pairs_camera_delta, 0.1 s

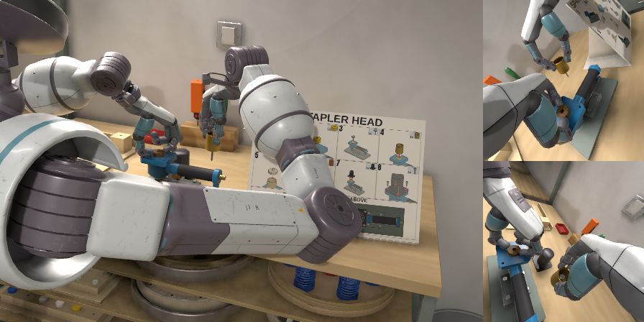R -76 -72 1346, -10 91 39, -39 -40 83, 32, tips 23 30 153, 34 81 155, 9 83 155. L -223 -16 1332, -6 93 36, -80 17 -57, 13, tips 24 -33 133, 26 -80 134, 8 -54 92. Base. Camera 594, 6 -93 -37

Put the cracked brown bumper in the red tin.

R: position x=+0 y=+0 z=+0 grip=-14 thumb thumb_x=+2 thumb_y=+20 thumb_z=-5 index index_x=-2 index_y=-11 index_z=-3 middle middle_x=-1 middle_y=-8 middle_z=-3 | L: position x=+0 y=+1 z=-1 rotation rx=+0.0 ry=+0.1 rz=+0.1 grip=-13 thumb thumb_x=+2 thumb_y=-16 thumb_z=-6 index index_x=+3 index_y=+15 index_z=-7 middle middle_x=+0 middle_y=+0 middle_z=-4 | base forward=+0 left=+0 turn_left=+0.0
